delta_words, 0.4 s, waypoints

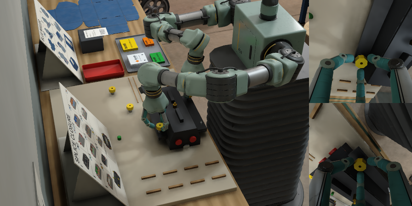R 113 1184 1549, -11 99 -3, 57 4 -82, 35, tips 0 -25 147, 22 13 146, -23 13 147. L -12 1184 1352, 11 99 3, 44 -7 89, 35, tips 0 26 146, 22 -12 146, -22 -13 147. Base. Camera 1291, -2 62 78, 100 2 0

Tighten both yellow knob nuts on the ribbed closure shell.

R right 2 up 6 tipaway 7 ccw 59 tipleft 2 open 1i500500500m500500500 L left 1 up 6 near 1 tipnear 6 ccw 55 tipright 2 open 1i500500500m500500500 B500500500
